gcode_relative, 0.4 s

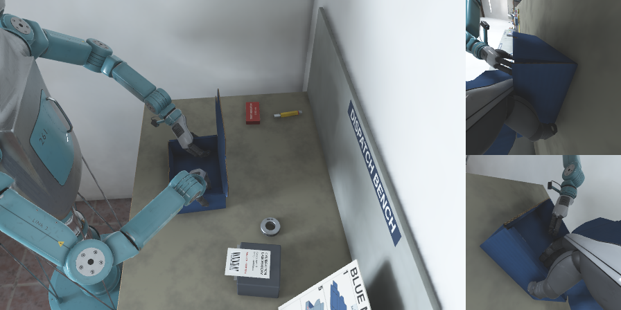R 505 -99 54, 27 -1 -96, 7 100 1, 44, tips 15 17 124, 21 77 125, 4 75 125. L 522 116 24, 68 3 -73, -6 100 -2, 32, tips 15 -23 124, 21 -70 126, 4 -70 125. Base. Camera 514 -794 1046, 8 64 -76, 99 -16 -3

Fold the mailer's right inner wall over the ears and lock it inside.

T1 G91 G1 X5.6 Y-5.5 Z-13.1 A-0.5 B-11.0 C0.0 S39.2
T1 M100 (thumb) 0.0 5.3 -0.3
T1 M100 (index) 0.1 -3.4 -0.2
T1 M100 (middle) 0.0 5.1 -0.3
T2 G91 G1 X0.0 Y0.0 Z0.0 A0.0 B0.0 C0.0 S31.6
